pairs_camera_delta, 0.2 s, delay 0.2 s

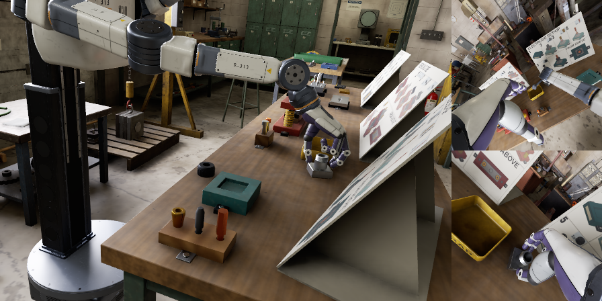R 234 22 847, -9 93 36, 98 15 -13, 42, tips 15 18 124, 24 75 126, 6 75 126, -10 40 66, -21 39 60. L 17 -405 837, -10 93 36, -93 -21 29, 96, tips 15 12 123, 21 -106 124, 4 -106 125, -13 -107 122, -28 -104 102. Camera 1192, 10 -93 -36

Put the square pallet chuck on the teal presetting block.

R: position x=-1 y=+3 z=+1 rotation rx=-0.1 ry=+0.0 rz=-0.1 grip=-7 thumb thumb_x=+0 thumb_y=+7 thumb_z=+0 index index_x=+0 index_y=-7 index_z=+0 middle middle_x=+0 middle_y=-6 middle_z=+0 little little_x=+0 little_y=+0 little_z=+0 | L: position x=+0 y=+0 z=+0
